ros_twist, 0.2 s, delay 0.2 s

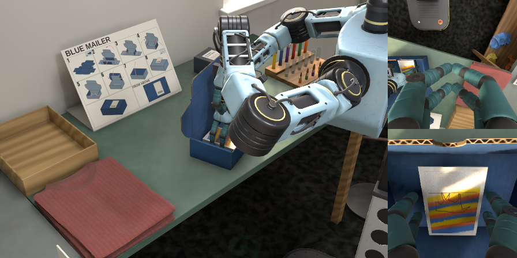R 455 -4 832, 0 0 -100, -2 100 0, 105, tips 19 -61 131, 19 60 132, -19 60 131, -19 -60 131. L 318 258 1131, 0 0 -100, 1 100 0, 0, tips 19 6 130, 19 -7 131, -19 -7 130, -19 6 130. Base. Camera -128 1197 1807, 41 -70 -58, -86 -51 0

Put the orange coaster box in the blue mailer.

right_twist: {linear: {x: -0.013, y: -0.058, z: 0.203}, angular: {x: 0.00, y: -0.01, z: -0.02}}
right_gripper: {position: 0.112}
right_thumb: {thumb_x: 0.000, thumb_y: -0.013, thumb_z: 0.000}
right_index: {index_x: 0.000, index_y: 0.012, index_z: 0.000}
right_middle: {middle_x: 0.000, middle_y: 0.013, middle_z: 0.000}
right_ring: {ring_x: 0.000, ring_y: -0.016, ring_z: 0.000}
left_twist: {linear: {x: 0.000, y: 0.000, z: 0.000}, angular: {x: 0.00, y: 0.00, z: 0.00}}
left_gripper: {position: 0.000}
left_thumb: {thumb_x: 0.000, thumb_y: 0.000, thumb_z: 0.000}
left_index: {index_x: 0.000, index_y: 0.000, index_z: 0.000}
left_middle: {middle_x: 0.000, middle_y: 0.000, middle_z: 0.000}
left_ring: {ring_x: 0.000, ring_y: 0.000, ring_z: 0.000}
cmd_vel: {linear: {x: 0.000, y: 0.000}, angular: {z: 0.00}}
